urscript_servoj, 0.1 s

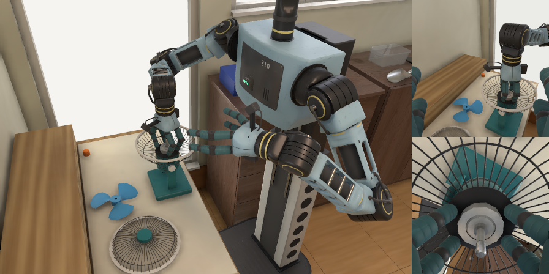R joints 51 40 -62 123 65 -105 143, 371 -118 187, 0 0 -100, 33 -94 0, 44, tips 19 -30 130, 19 31 130, -19 30 131, -19 -30 131. L joints -13 36 30 143 -71 68 -128, 360 158 425, 39 -91 -15, -92 -39 -4, 112, tips 19 66 131, 19 -66 131, -19 -66 131, -19 66 131. Torso joints 765. Base. Camera 692 728 883, -39 -71 -59, -88 47 2
servoj([0.8844, 0.6937, -1.0889, 2.1402, 1.1291, -1.8382, 2.4949]) # right
rq_move(154) # right
set_thumb([0.019, -0.030, 0.130]) # right
set_index([0.019, 0.031, 0.130]) # right
set_middle([-0.019, 0.030, 0.131]) # right
set_ring([-0.019, -0.030, 0.131]) # right
servoj([-0.2202, 0.6239, 0.5239, 2.5043, -1.2306, 1.1944, -2.2352]) # left
rq_move(0) # left
set_thumb([0.019, 0.066, 0.131]) # left
set_index([0.019, -0.066, 0.131]) # left
set_middle([-0.019, -0.066, 0.131]) # left
set_ring([-0.019, 0.066, 0.131]) # left
set_torso([0.765])
set_base([0.000, 0.000, 0.0000])

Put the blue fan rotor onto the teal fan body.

servoj([0.8907, 0.6946, -1.0880, 2.1424, 1.1371, -1.8418, 2.4863]) # right
rq_move(152) # right
set_thumb([0.019, -0.031, 0.130]) # right
set_index([0.019, 0.031, 0.131]) # right
set_ring([-0.019, -0.031, 0.131]) # right
